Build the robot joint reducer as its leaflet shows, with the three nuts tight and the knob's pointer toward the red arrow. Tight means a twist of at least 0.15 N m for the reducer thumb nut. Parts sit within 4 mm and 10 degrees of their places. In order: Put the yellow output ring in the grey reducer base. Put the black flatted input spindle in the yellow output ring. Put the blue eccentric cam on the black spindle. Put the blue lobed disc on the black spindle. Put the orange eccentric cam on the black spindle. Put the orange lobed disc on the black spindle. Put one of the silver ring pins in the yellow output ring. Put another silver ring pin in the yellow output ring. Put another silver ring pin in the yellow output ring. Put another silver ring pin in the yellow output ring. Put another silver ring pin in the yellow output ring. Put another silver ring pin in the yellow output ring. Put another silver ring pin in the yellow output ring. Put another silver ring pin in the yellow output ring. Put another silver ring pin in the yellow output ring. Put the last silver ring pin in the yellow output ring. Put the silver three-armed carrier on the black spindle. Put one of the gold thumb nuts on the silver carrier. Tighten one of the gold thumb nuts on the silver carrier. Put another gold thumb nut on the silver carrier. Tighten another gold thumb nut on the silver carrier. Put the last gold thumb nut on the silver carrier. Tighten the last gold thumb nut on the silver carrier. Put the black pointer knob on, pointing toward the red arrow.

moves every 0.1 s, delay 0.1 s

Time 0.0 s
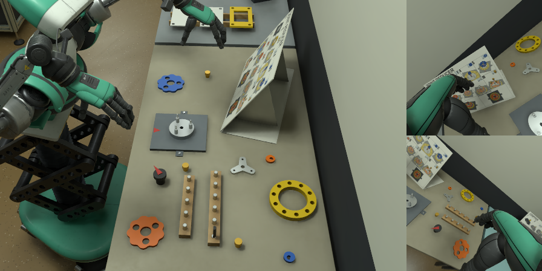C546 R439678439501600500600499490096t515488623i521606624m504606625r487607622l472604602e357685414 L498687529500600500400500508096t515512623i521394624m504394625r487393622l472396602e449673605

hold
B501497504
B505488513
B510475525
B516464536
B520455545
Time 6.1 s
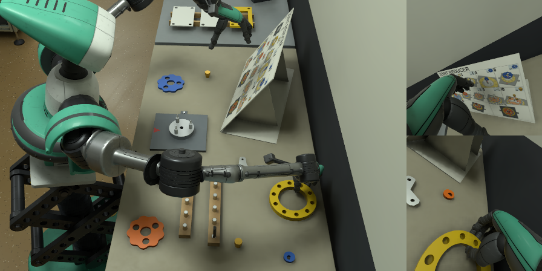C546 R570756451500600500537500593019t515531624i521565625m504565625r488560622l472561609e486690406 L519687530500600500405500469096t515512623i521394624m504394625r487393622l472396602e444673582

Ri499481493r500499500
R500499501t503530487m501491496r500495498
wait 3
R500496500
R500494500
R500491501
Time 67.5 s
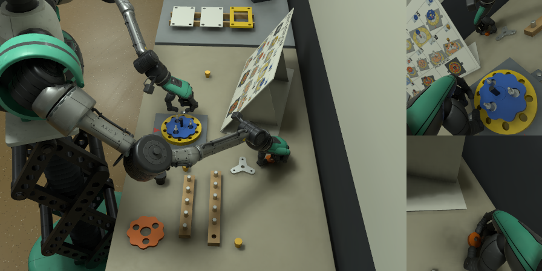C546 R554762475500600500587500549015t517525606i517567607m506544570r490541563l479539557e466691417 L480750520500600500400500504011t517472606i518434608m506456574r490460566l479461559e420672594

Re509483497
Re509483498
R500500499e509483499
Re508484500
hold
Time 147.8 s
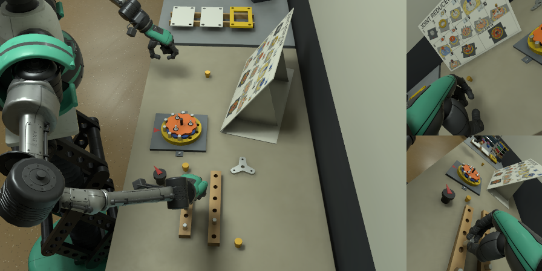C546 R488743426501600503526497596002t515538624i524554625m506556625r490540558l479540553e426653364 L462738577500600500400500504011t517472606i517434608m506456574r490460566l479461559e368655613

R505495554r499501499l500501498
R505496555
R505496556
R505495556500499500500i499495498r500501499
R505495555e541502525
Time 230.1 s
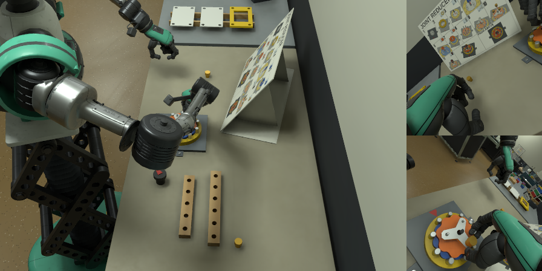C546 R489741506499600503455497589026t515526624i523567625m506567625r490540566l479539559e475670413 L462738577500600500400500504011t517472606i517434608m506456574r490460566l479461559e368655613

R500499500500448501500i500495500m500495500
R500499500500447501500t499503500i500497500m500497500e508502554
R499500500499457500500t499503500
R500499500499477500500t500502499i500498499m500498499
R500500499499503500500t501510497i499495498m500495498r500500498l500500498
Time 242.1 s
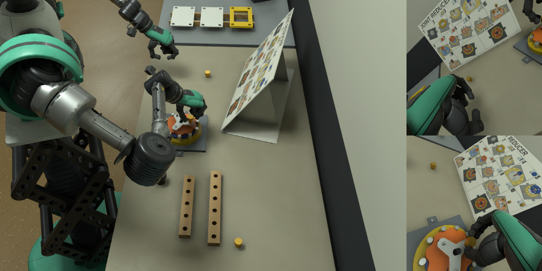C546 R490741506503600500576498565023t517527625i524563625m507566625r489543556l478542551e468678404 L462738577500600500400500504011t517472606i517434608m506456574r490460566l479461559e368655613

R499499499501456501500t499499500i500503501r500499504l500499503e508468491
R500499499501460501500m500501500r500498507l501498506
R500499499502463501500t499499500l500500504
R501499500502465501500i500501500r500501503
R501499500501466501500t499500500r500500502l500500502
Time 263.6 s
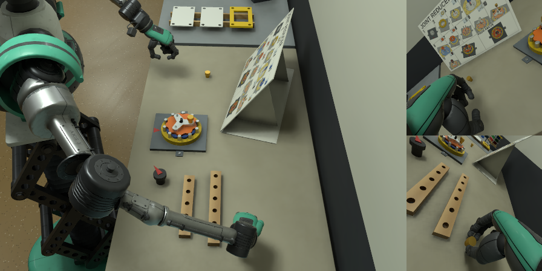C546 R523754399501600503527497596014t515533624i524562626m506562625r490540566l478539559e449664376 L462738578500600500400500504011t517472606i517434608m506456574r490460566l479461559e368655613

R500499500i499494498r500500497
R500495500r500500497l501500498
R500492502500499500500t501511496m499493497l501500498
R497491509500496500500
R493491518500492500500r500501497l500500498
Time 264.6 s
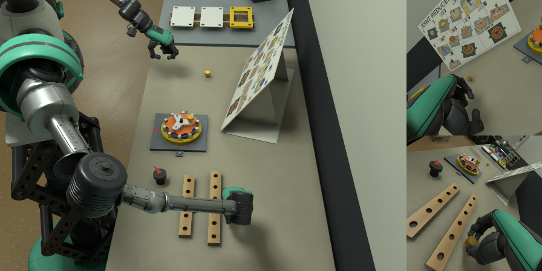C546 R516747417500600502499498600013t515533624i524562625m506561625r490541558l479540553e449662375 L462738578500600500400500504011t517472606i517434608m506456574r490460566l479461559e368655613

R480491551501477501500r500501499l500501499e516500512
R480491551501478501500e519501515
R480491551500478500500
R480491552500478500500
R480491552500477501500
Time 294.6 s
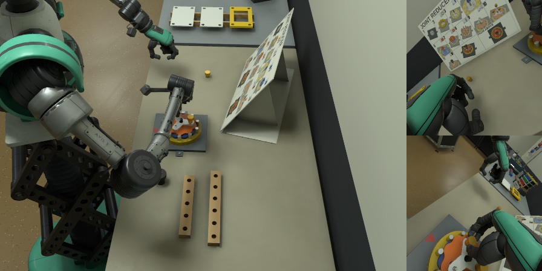C546 R478741513500600502513498599012t514533624i524561625m506560624r490542557l478541552e456698407 L462738577500600500400500504011t517472606i517434608m506456574r490460566l479461559e368655613

R500499502500556499500i499495498m500495498l500500499
R501499502500556499500r499501499
R501499502500556499500t503516495
R502498502500557498500
R502498501499550498500t502511497i499497499m500496499
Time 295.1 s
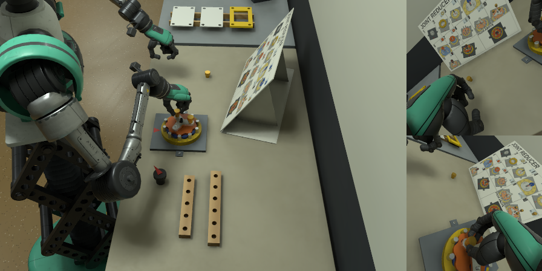C546 R478742513502600502587498549013t515533624i524561624m506560624r490543556l478542551e445710415 L462737577500600500400500504011t517472606i517434608m506456574r490460566l479461559e368655613

R502498501499528499500t500503499i500499500m500499500
R502499501499501499500t500499500i500501500m500501500
R502499500500473499500i500502500m500502500e513488475
R501499500500454500500t501499500i500503500m500503500
R500500500500446500500i500503500m500503499
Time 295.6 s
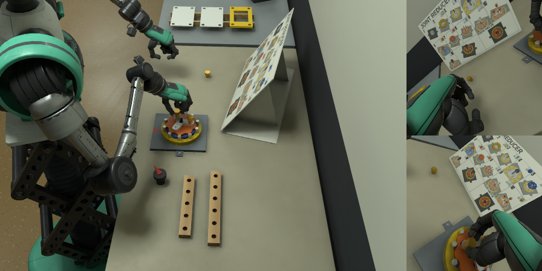C546 R478741513503600501586497551018t515529624i524563624m506562625r489543556l478542551e444712417 L462738578500600500400500504011t517472606i517434608m506456574r490460566l479461559e368655613

R500500500500444500500t500498499m500503499
R501500500500444501500m500502500
R501500500501445501500
R501499499502446501500i500501501m500502501r500500502l500500501
R501499499501446501500t500499501i500502501r501498506l500500503
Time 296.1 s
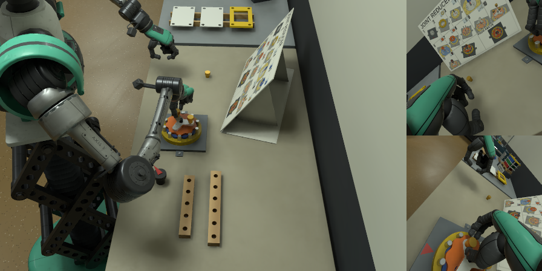C546 R478742513501600502502498600023t515527624i524565625m506565624r489543556l478542551e458697408 L462738578500600500400500504011t517472606i517434608m506456574r490460566l479461559e368655613

R501499500501446501500i500502501m500502501r500499505l500499503
R501499501501445502500t500502501i500498501m500498501r500498508l501498507
R500499501500444502500t500505500i500495500m500496500l501498506
R500499500500443501500t500505500i500494500m500495500
R500499500500443501500i500497499m500498499
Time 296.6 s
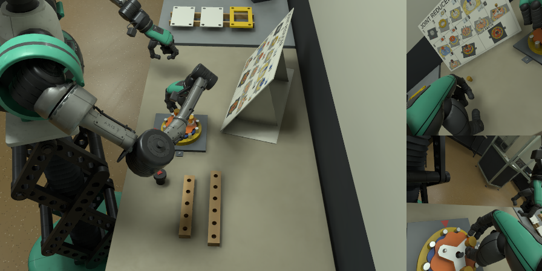C546 R478741513498600501416497555017t515530625i524562626m506563625r490540566l478539559e468691427 L462738578500600500400500504011t517472606i517434608m506456574r490460566l479461559e368655613

R500498500500449501500t501509497i499496498m500497498r500501498l501500499
R500498500500469500500t501516495i499493497m500494497r500500497l501500497
R500499500499494500500t501518494i499491497m500493497
R499499500499523500500t501518493m500493497r500500497l501500497
R499499500500545500500t501519493i498490497m500492497r500500497
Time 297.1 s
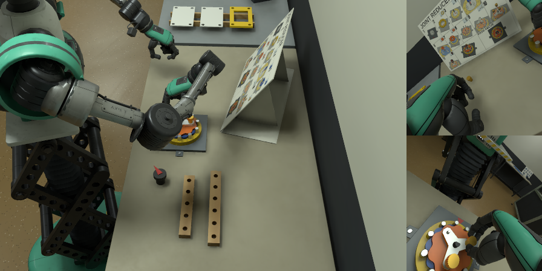C546 R478741513497600500402497518013t516533624i524561625m506561624r490540563l479539557e471688440 L462738578500600500400500504011t517472606i517434608m506456574r490460566l479461559e368655613

R499499500500554499500l500500498
R499499501500555499500t501518494r500500497l500500498e485508449
R499499501501555500500l500500498
R500499501501555500500t502517495i498492498m499494498r500501497l500501498
R500499501501554500500t502516495i499493498l500501498
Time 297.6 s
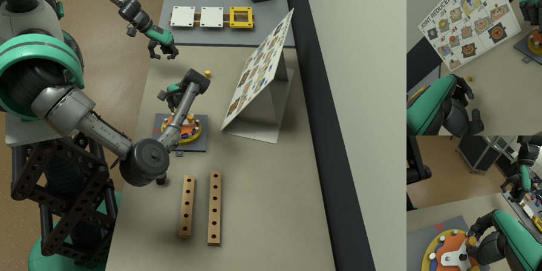C546 R478741513499600502470498595012t515532624i524560625m506560624r490540559l479540553e462694412 L462738577500600500400500504011t517472606i517434608m506456574r490460566l479461559e368655613

R500499501501554500500t502514495i499494498m500495498r500501498e473520482
R500500501500554500500t502512496i499495498m500497499r500501498l500501499
R501499501500556499500t502511497i499496499l500501499
R502499501500556499500t502510497m500497499r500501499
R502499501499556499500t502511497r500502499l500501499
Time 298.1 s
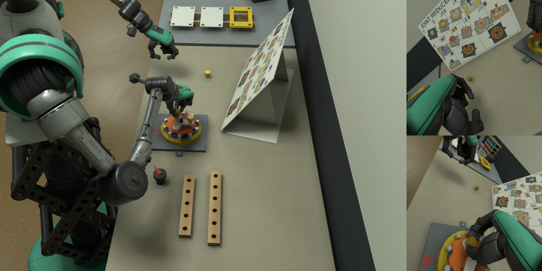C546 R478742513502600503557497582013t515532624i524560625m506560624r490541556l478541551e450704408 L462738577500600500400500504011t517472606i517434608m506456574r490460566l479461559e368655613

R502499501499557499500
R502499500499553499500t501508498i499497499m500498499
R501499500499532500500t500503499i500499500m500499500r500499500
Rt500501500i500501500m500501500l500499501
R501499500498501500500t501500500i500502500m500502500
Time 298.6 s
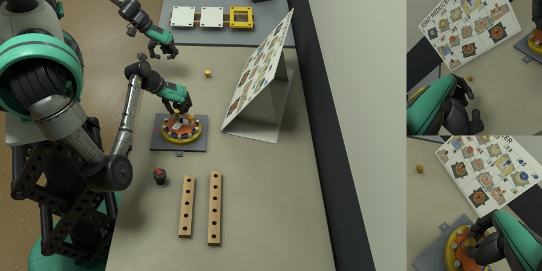C546 R478741513503600502598496517015t514530624i524559625m506560624r490542556l478542551e438717426 L462738578500600500400500504011t517472606i517434608m506456574r490460566l479461559e368655613

Rt501499500i500503500m500503500
Rt501499499i500504500m500503500
Rt500498499i500506500m500504500r500499502l501500501
Rt500498499i500505500m500504500r500499504l501498503
Rm500503501r500499507l501498505
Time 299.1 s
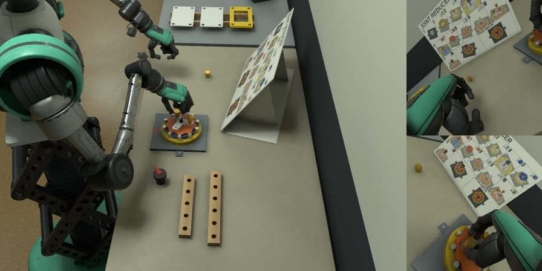C546 R479741513504600500598496517024t515526624i524566625m506565624r490541558l478540553e438717427 L462738578500600500400500504011t517472606i517434608m506456574r490460566l479461559e368655613

R500500499500496500500m500502501
R499500500500477500500t500500501r500500504
R499500500500457500500l500500502e519482460
R499499500500447501500r500500502
R499499499500444501500r500500502l500500502
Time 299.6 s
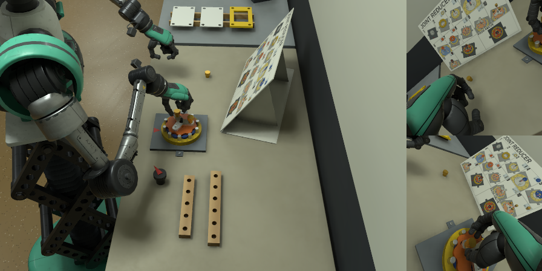C546 R478741513503600500583497556026t514525625i524567625m506567625r491541564l478539557e442713419 L462738578500600500400500504011t517472606i517434608m506456574r490460566l479461559e368655613

R500499499501444501500
R501500500501445501500l500500502
R501499500501445501500
R501499500501445502500
R501499500501445502500
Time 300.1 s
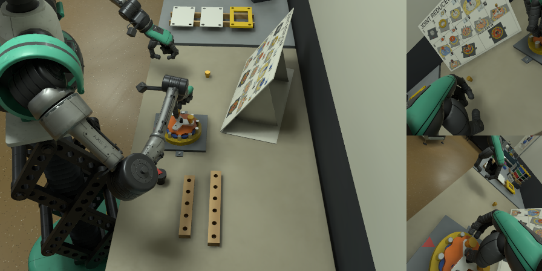C546 R478741513500600501485499599026t515526625i524567625m506567625r491540566l478539560e460696410 L462738578500600500400500504011t517472606i517434608m506456574r490460566l479461559e368655613

R500499500501444502500t500504500i500498500m500497500
R500499500501444502500t500507500i500495500m500495500
R499499500500444501500m500495500
R499498501500444501500i500495500m500496500
R500498501500448501500t500505498i499499499m500499499l501500499
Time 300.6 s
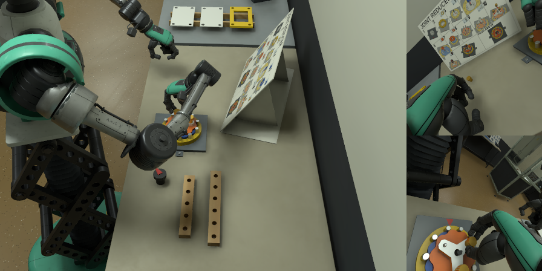C546 R478741513498600501412498548017t515530625i524563625m506562625r491540566l478539560e468692427 L462738577500600500400500504011t517472606i517434608m506456574r490460566l479461559e368655613

R500498501500467501500t501511496i499498499m500497498r499500498l501500497
R499499500499491500500t501513496i499497499m500496498r500500497
R498499500499520500500t500514495i499495498m500495498l501500497
R498499500500543500500t500518494i499492497m500493497r500500497l501500497
R498499500500553500500t501519493r500500497
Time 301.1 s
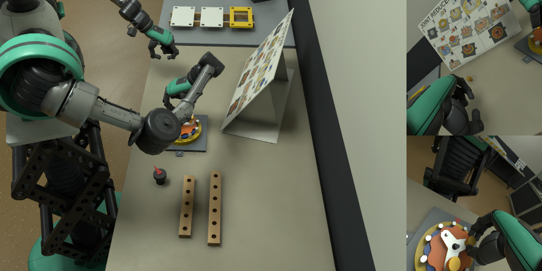C546 R478741513497600500409497541013t515533624i523561624m506560624r490540562l479539556e469691432 L462738578500600500400500504011t517472606i517434608m506456574r490460566l479461559e368655613

R498499500500556500500t502520493i499492498m499493497l500500498e484509448
R498499501501557500500r500500497l500500498
R498499501501556500500l500500498
R499499501501555500500r500501497l500501498
R499499501501554499500t503518494i499494498m500494498
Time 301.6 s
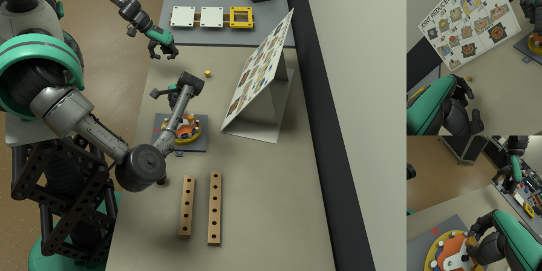C546 R478741513499600502478498598012t514533624i524560625m505560624r491540559l479539553e462695412 L462738577500600500400500504011t517472606i517434608m506456574r490460566l479461559e368654613

R499499502500554499500t503517495l500501499
R500499502501555500500t503516495i499495498r499501499l500501499
R500499502501557499500t503515495m500495498
R500498501500557499500t503515496i499496499r499501499l500501499
R501498501500557499500t504514496m500496498r500501499
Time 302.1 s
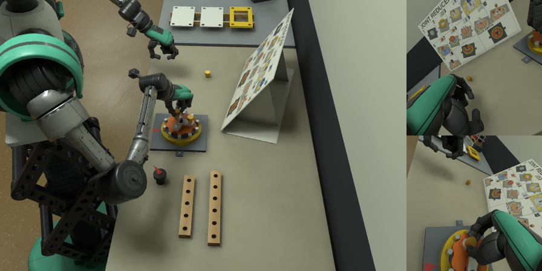C546 R478742513502600501578498563013t513533624i524560624m506561624r490542556l478541551e447708413 L462738577500600500400500504011t517472606i517434608m506456574r490460566l479461559e368654613

R501498501500554499500t504511497i499497499m500496498
R501498501499535499500t502504499i500499500m500499500
R501498501499513499500t502500500i500500499m500501500r500499501
Rt503499500i500501500m500502501l500500501
Rt503499500i500502500m500503500
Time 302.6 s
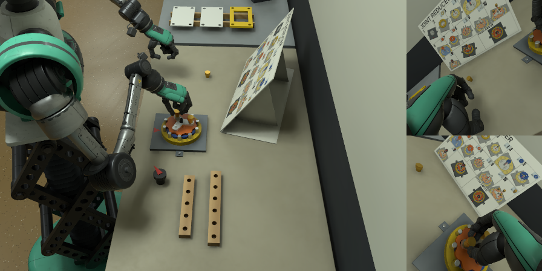C546 R478741513503600500598497517015t511531624i524561624m506561624r490542556l478541551e440715426 L462738578500600500400500504011t517472606i517434608m506456574r490460566l479461559e368654613

Rt502499500i500503500m500503500
Rt502497500i500504500m500504500
Ri500502500
hold
R500500499500497500500i500501500m500501500r500500503l500500501
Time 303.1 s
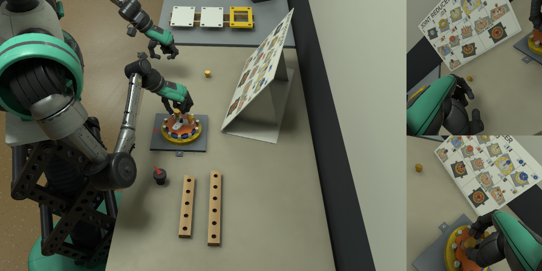C546 R478741513503600500598497517023t514527624i524565624m506566625r490541557l478541552e440715427 L462738578500600500400500504011t517472606i517434608m506456574r490460566l479461559e368654613

R500501499500479500500t501499500i500502501m500501501r500499504l501497503
R501502499500458500500m500501501r500499503l501499503e518482460
R501501499500447500500r500499505
R500500500501444501500i500501500m500501500l500500502
R500500500501443501500r500500504
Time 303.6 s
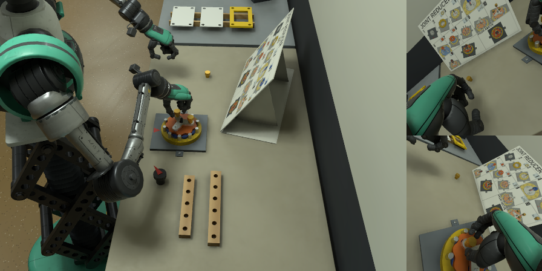C546 R478742513502600501563498578026t515526624i524567625m506567626r490540563l479540555e449706410 L462738577500600500400500504011t517472606i517434608m506456574r490460566l479461559e368655613

R500500500501443501500l500500502
R500499501501445501500r500500502l500500502
R501498501502446502500t500502500i500499500m500498500l501499503
R501498501501446502500t500505500i500495500m500495500
R500498501501445501500
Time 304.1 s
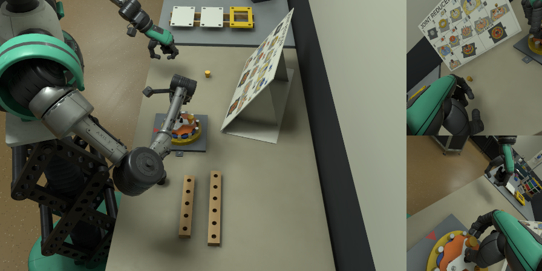C546 R478742513500600501467498594023t515528624i524566625m506566625r490540566l479539559e463693412 L462738578500600500400500504011t517472606i517434608m506456574r490460566l479461559e368655613

R500499501501443501500t500505500i500495500m500495500
R499499501500444502500t500502500i500495500m500495500
R499498501500462502500t500499500i500495500m500495500
R499498501500484501500i499500500
Rt501513497i499496499m500496498r500501499
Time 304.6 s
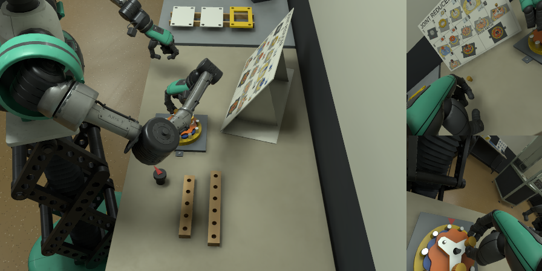C546 R478742514497600501412496547016t515529625i524560626m506559626r490540566l479539559e469690429 L462738578500600500400500504011t517472606i517434608m506456574r490460566l479461559e368655613

R500499499500501500500t502525491i498491496m500492495r500500497l500501498
R500500500500519500500t503530488i498487495m500489494l501500497
R499500500500541500500t504531487i498485494m499487493r500500497l501500497
R499499500500554499500t505531487i497485494r500500497l501500497
R499499500500556499500t508530487r500500497
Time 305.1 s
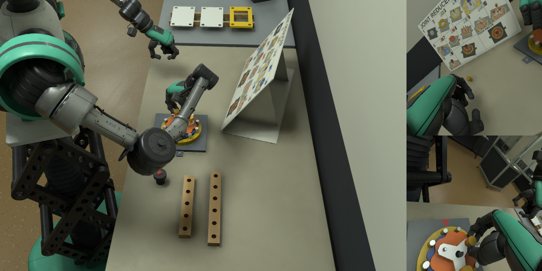C546 R479742513498600501444498583009t510534623i525559625m505557624r490540562l480539556e465693418 L462738577500600500400500504011t517472606i517434608m506456574r490460566l479461559e368655613

R499499501501555500500r500500497l500500498
R499499501501555500500t513529487i496485494r500500497l500500498e474516476
R500499501500555499500
R500498500500556499500t517528488r500501498l500501498
R501498500500557499500t520528487m501487493
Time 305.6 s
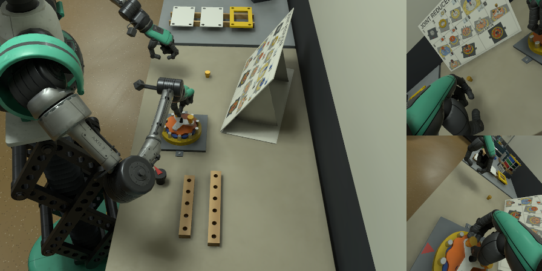C546 R478742513501600502540498591007t504536622i524558625m504558624r491540559l479539553e453701407 L462738578500600500400500504011t517472606i517434608m506456574r490460566l479461559e368655613

R501498500500558499500
R500497500500558498500t521527488i497485494m500489495r499501498l500501499
R496496501499557499500t514523491m500497499r499501499
R494496504499540499500t507510497i499494498m500499500
Rt498497500i500502500m500500499r501499501l500499501
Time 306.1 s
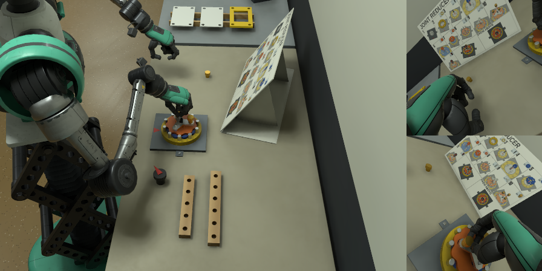C546 R479743511503600501598497518000t507542621i523558625m506553622r490541557l479541551e439716425 L462738577500600500400500504011t517472606i517434608m506456574r490460566l479461559e368655613

Rt499495500i500503500m500500499
R496497504t501495501i500503500m500501500
R498498503t502497501i500502500m500502500
R499498503t502496501i500503500m500503500
R499498503t507490502i500507500m500511501r499500503l500500502
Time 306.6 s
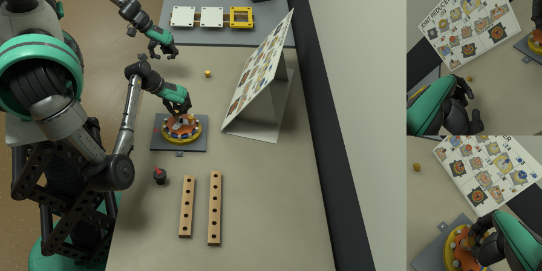C546 R479742512504600500599496516008t504535622i523562625m505555622r491540558l478540552e439716426 L462738577500600500400500504011t517472606i517434608m506456574r490460566l479461559e368655613

Rt510489502i500505500m501514502r499499504l500501504
Rt512490502m501513503l501499505
Rt506497501m501504502r500501504l500500502
Rt501501501r500501504l500500502
Rl500500502
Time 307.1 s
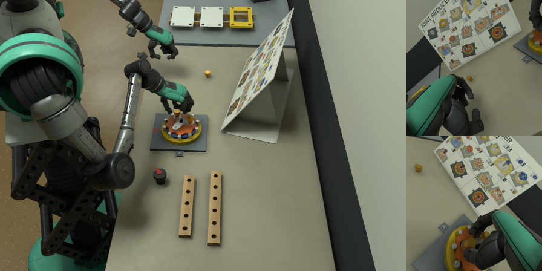C546 R478741513504600500599496517029t516524624i523568625m507569625r490540564l478540557e439716427 L462738578500600500400500504011t517472606i517434608m506456574r490460566l479461559e368655614

Rr500500502
hold
R500500499l500500501
hold
hold
R500500500500476500500
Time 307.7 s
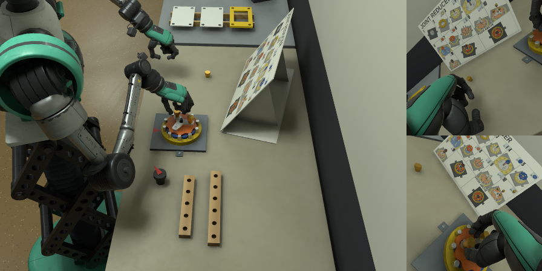C546 R478741513504600500599496517027t515526625i523568625m507568625r490540566l478539559e439716427 L462738578500600500400500504011t517472606i517434608m506456574r490460566l479461559e368655613

R501501501500453501500
R501500500501445501500e526472455
R500499500501444501500
R499500500501443501500
R500500501501444501500t500504499i500499500m500497500
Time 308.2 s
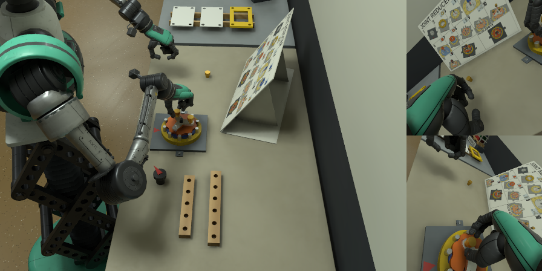C546 R478742513502600501543499590027t515526625i523568625m507568625r490540566l478539559e452702408 L462738577500600500400500504011t517472606i517434608m506456574r490460566l479461559e368655613

R501498501502445501500t500507499i500496500m500495500
R501498501502446501500t500506500m500495500
R501499500501446501500t500499500i500496500m500495500
R500499501501447501500i500496500m500495500
R499498502501464502500m500495500
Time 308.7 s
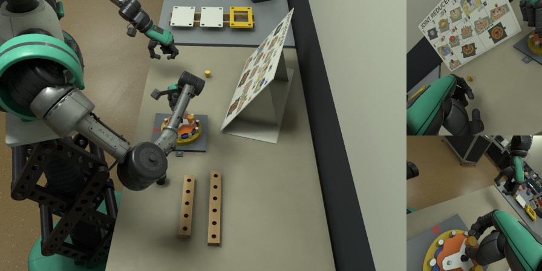C546 R478742513499600502448498585018t515528624i523563625m507561625r490540566l478539559e465693416 L462738577500600500400500504011t517472606i517434608m506456574r490460566l479461559e368655613

Ri500496500m500495500
R499499500500497500500i500496500m500495500
R500499499500502500500i500496500m500494500
R500500499500521500500t500502500i501500500m499499499
R501501499500543500500t501513497i499496498m499494496r500500499l501500499
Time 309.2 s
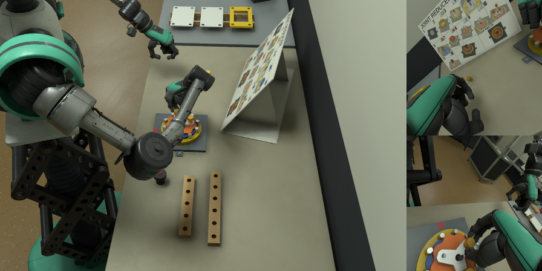C546 R478741514498600502447497585016t515527624i524559626m507556626r490540566l478539559e465693417 L462738578500600500400500504011t517472606i517434608m506456574r490460566l479461559e368655613

R501500498500553500500t502525492i498490496m499489493r500500497l501500497e479508467
R499499499500555500500t504532487i497485494m499485492e472520478
R499499499500555499500t507530488i497485494m499484492r500500497
R499498499500557499500m498483491r500500497l501500498e469529501
R500498499500558499500t513528489m497481490l501501498
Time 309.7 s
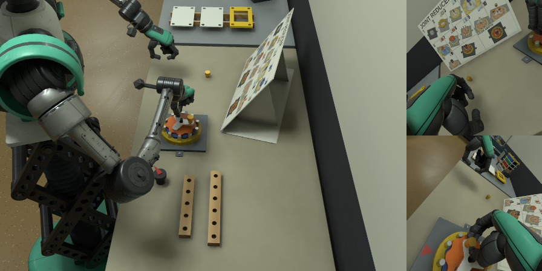C546 R479742513501600502542498591009t507533623i524557625m510558626r490540562l479539556e451703408 L462738578500600500400500504011t517472606i517434608m506456574r490460566l479461559e368655613

R499498499500558499500t515527489r500500497l500501498
R499497498500558498500t519526489m496481489r500500497l500500498
R497496500500556498500t514521492m501493496l500500498
R496496502500538499500t506507498i499494498m500499500r500501500l501500500
R495496504t498497501i500499500m498503502r500500502l500500501
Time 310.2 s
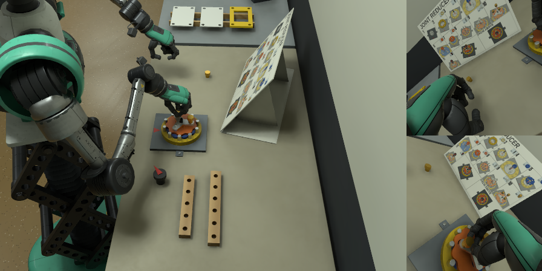C546 R480742512503600500598497518000t508539621i524557625m505549622r491540559l479540553e438717426 L462738577500600500400500504011t517472606i517434608m506456574r490460566l479461559e368655613

Rt498495501i500501500m499503501
R496497503500499500500t499495500i500501499m500503500l500500501
R498498503t501497500i500501499m500503500
R499497503t501495500i500503499m500505500
Rt505492502i500507500m500513501r500500502l500500502
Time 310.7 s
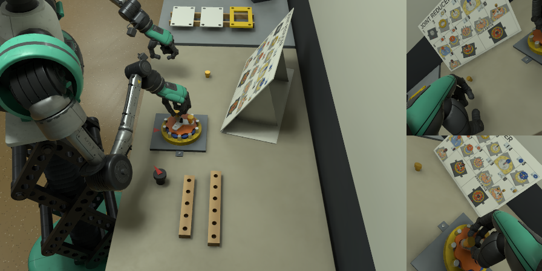C546 R478741512503600500598497517011t505532622i524561625m504555624r491540561l479540555e438717427 L462738577500600500400500504011t517472606i517434608m506456574r490460566l479461559e368655613

Rt508493502m501515501
Rt507496502m503512501
Rt505499501m502503501r500500502l500500502
hold
Rr500500502l500500502 Lt501502503i500497504m500500502
Rt501500500m500499500r499500502 Lt501510512i498487514m499499516
